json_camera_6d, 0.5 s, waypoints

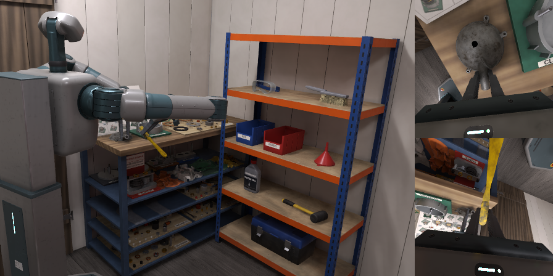R -332 -33 1862, -63 55 54, -51 22 -83, 21. L -482 -7 2045, -4 96 28, 86 -11 50, 26. Base. Camera 1470, 4 -96 -28
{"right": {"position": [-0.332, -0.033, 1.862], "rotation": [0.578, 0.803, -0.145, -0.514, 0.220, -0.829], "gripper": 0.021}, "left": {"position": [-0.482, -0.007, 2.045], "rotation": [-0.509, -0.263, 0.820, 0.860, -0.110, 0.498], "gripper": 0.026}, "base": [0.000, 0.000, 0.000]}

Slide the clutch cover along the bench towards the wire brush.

{"right": {"position": [-0.332, -0.033, 1.862], "rotation": [0.579, 0.802, -0.145, -0.514, 0.221, -0.829], "gripper": 0.000}, "left": {"position": [-0.504, 0.009, 1.986], "rotation": [0.057, -0.276, 0.960, 0.998, 0.054, -0.044], "gripper": 0.015}, "base": [0.000, 0.000, 0.000]}
